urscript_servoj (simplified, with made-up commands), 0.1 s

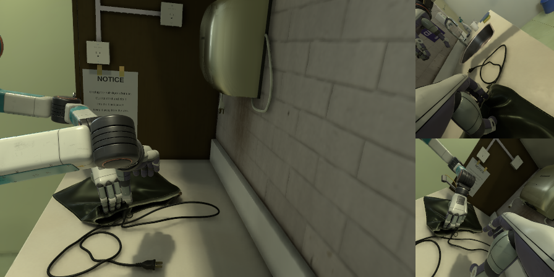R joints 92 91 -75 71 139 -85 -72, 427 -537 186, 18 26 -95, 54 78 32, 71, tips 14 5 122, 22 91 123, 4 91 123, -13 90 119, -28 90 104. L joints 88 -14 -88 75 76 -55 0, 408 -342 44, 11 0 -99, 0 100 0, 41, tips 15 -19 122, 21 -75 123, 4 -75 123, -13 -75 119, -28 -77 107. Torso joints 359. Camera 221 -1166 497, 51 81 -28, 86 -51 8
right: servoj([1.6104, 1.5908, -1.3067, 1.2393, 2.4278, -1.4919, -1.2581])
right: rq_move(60)
right: set_thumb([0.014, 0.005, 0.122])
right: set_index([0.022, 0.091, 0.123])
right: set_middle([0.004, 0.091, 0.123])
right: set_ring([-0.013, 0.090, 0.119])
right: set_little([-0.028, 0.090, 0.104])
left: servoj([1.5377, -0.2528, -1.5335, 1.3158, 1.3346, -0.9551, -0.0085])
left: rq_move(144)
left: set_thumb([0.015, -0.019, 0.122])
left: set_index([0.021, -0.075, 0.123])
left: set_middle([0.004, -0.075, 0.123])
left: set_ring([-0.013, -0.075, 0.119])
left: set_little([-0.028, -0.077, 0.107])
set_torso([0.359])

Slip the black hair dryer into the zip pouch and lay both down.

right: servoj([1.6145, 1.5935, -1.2977, 1.2340, 2.4125, -1.4974, -1.2491])
right: set_thumb([0.014, 0.004, 0.121])
right: set_index([0.021, 0.090, 0.123])
right: set_middle([0.003, 0.091, 0.123])
right: set_ring([-0.013, 0.091, 0.120])
left: servoj([1.5460, -0.2526, -1.5259, 1.3198, 1.3389, -0.9630, -0.0057])
left: rq_move(128)
left: set_thumb([0.015, -0.015, 0.122])
left: set_index([0.021, -0.080, 0.123])
left: set_middle([0.004, -0.080, 0.123])
left: set_ring([-0.013, -0.080, 0.119])
left: set_little([-0.028, -0.082, 0.107])
